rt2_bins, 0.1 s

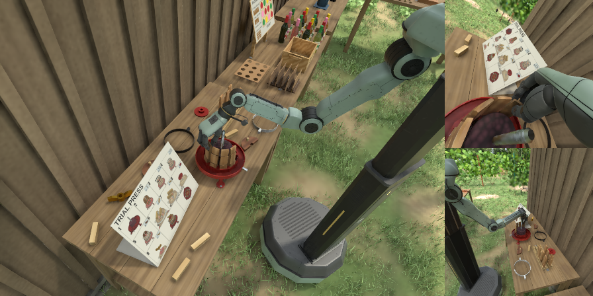R 414 576 199, 2 5 -100, 3 100 5, 6, tips 19 43 149, 31 68 150, 8 67 150, -14 52 67. Base. Camera -304 1028 1158, 53 -39 -75, -51 -85 8

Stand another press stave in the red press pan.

0 128 128 128 128 128 128 240 128 128 128 128 128 128 128 128 128 128 128 128 128 128 128
